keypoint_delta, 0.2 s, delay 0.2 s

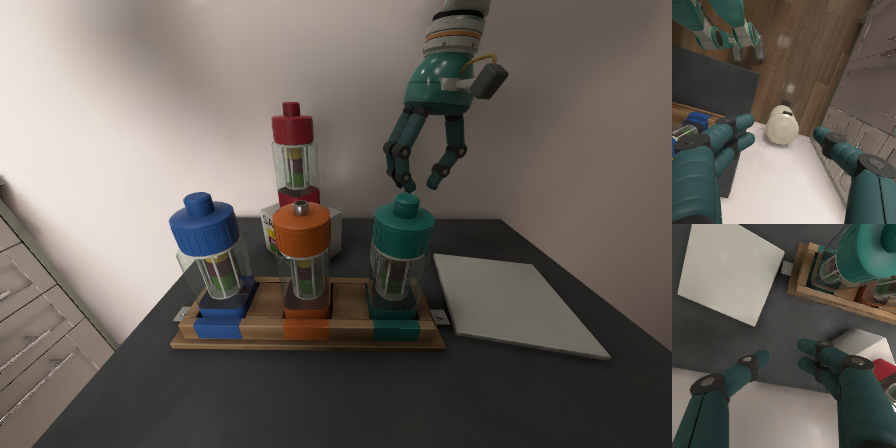R 124 108 318, -6 100 -6, -95 -7 -29, 30, tips 0 -24 145, 12 22 147, -12 23 146. L -344 29 57, -1 100 -8, -97 -3 -24, 65, tips 0 41 145, 12 -40 147, -12 -40 147. Base. Head -22 30. Camera 258, 0 50 87, 100 0 0

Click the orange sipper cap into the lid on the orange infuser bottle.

R528561563506498510515503512t500500500i500500500m500499500 L500500500495500499504500501t500501500i500500500m500500500 B500500500 E501500
